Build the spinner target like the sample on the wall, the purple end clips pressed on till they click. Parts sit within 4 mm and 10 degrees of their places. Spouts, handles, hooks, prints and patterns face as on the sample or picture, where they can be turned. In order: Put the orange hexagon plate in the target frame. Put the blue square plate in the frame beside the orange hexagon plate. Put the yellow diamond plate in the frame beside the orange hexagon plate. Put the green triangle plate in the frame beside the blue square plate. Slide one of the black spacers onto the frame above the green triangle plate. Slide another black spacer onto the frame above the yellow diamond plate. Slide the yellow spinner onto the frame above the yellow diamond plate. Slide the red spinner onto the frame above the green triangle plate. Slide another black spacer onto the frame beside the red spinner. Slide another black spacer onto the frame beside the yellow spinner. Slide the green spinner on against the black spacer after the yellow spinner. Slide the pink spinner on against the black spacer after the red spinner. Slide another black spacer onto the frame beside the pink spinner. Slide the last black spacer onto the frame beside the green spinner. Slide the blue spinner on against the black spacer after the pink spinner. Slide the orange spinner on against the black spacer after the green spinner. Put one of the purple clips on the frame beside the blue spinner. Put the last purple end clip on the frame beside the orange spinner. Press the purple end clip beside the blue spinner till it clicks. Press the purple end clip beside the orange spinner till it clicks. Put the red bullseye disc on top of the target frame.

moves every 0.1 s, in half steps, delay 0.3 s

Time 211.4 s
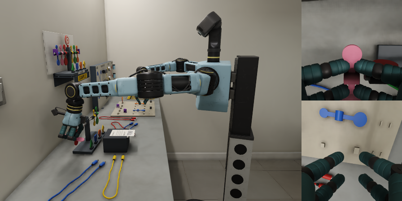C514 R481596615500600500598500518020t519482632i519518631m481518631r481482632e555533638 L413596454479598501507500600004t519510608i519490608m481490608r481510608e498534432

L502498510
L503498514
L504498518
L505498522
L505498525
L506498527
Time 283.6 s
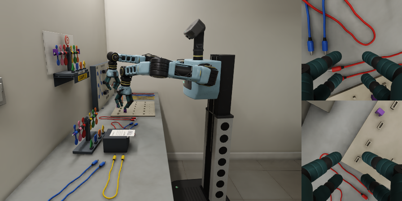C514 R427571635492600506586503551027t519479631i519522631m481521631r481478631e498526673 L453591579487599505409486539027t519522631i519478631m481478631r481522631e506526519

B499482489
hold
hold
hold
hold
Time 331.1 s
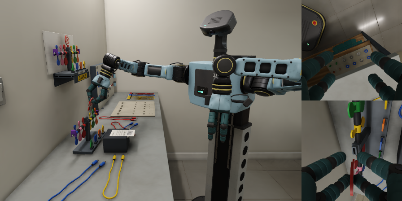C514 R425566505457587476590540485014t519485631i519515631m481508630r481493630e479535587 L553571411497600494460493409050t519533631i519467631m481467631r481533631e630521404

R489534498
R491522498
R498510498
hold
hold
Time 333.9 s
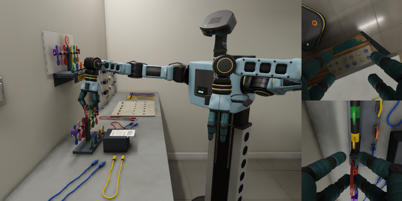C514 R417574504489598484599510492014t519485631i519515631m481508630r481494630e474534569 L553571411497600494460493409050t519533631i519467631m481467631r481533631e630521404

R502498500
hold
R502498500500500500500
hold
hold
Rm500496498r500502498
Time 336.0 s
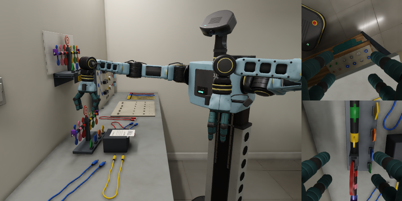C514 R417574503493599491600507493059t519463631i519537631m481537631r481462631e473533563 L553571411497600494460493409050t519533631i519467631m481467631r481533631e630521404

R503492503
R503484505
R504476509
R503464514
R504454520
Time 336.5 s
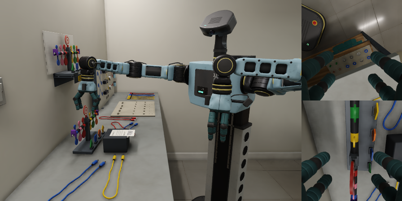C514 R417573504493599491600507493059t519463631i519538631m481537631r481462631e473533563 L553571411497600494460493409050t519533631i519467631m481467631r481533631e630521404

R508444527
R513436534
R520434545
R528434553
R533438560
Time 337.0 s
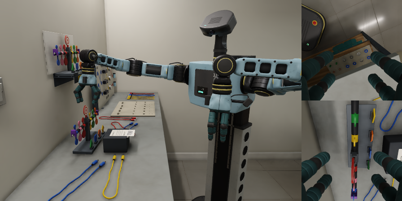C514 R418563508493599491600507493059t519463631i519538631m481537631r481462631e474530566 L553571411497600494460493409050t519533631i519467631m481467631r481533631e630521404

R537444559
R531456551
R524468538
R515482521
R508490510
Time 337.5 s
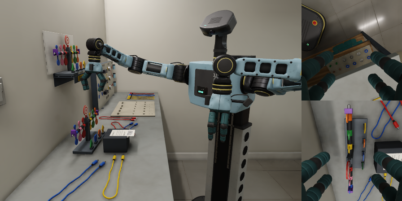C514 R424550520492599491599507493059t519462631i519538631m481537631r481462631e476527576 L553570411497600494460493409050t519533631i519467631m481467631r481533631e630521404

hold
hold
hold
hold
hold
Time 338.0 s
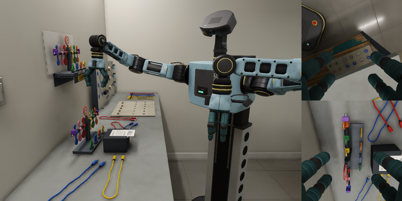C514 R426548523493599491600507493059t519462631i519538631m481537631r481462631e477527578 L553571411497600494460493409050t519533631i519467631m481467631r481533631e630521404

hold
hold
hold
hold
hold
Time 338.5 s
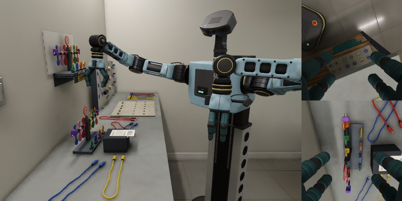C514 R426548523493599491600507493059t519462631i519538631m481537631r481462631e477527578 L553571411497600494460493409050t519533631i519467631m481467631r481533631e630521404

hold
hold
hold
hold
hold
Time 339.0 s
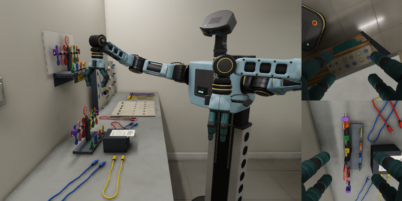C514 R426548523493599491600507493059t519462631i519538631m481537631r481462631e477527578 L553571411497600494460493409050t519533631i519467631m481467631r481533631e630521404

done
